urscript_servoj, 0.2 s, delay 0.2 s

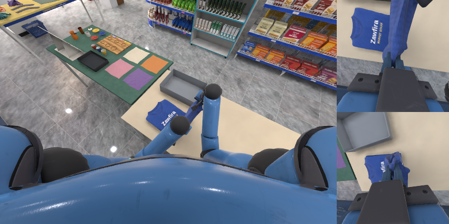R joints -3 7 127 -2 -114 39, 490 -204 330, 34 -1 -94, -58 -79 -20, 12. L joints -56 4 130 -13 -115 11, 331 -79 331, 35 -14 -93, -59 -80 -10, 13. Torso joints 840. Base. Head 0 62. Camera 93 -2 947, 47 0 -88, 0 -100 0
servoj([-0.0492, 0.1171, 2.2145, -0.0350, -1.9828, 0.6882]) # right
rq_move(223) # right
servoj([-0.9813, 0.0635, 2.2740, -0.2314, -2.0034, 0.1926]) # left
rq_move(219) # left
set_torso([0.840])
set_base([0.000, 0.000, 0.0000])
set_head([0.0018, 1.0826])

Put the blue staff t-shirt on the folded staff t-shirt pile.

servoj([-0.0472, 0.1142, 2.2179, -0.0347, -1.9796, 0.6876]) # right
rq_move(238) # right
servoj([-0.9850, 0.0632, 2.2761, -0.2336, -2.0040, 0.1936]) # left
rq_move(234) # left
set_base([0.000, 0.000, 0.0001])
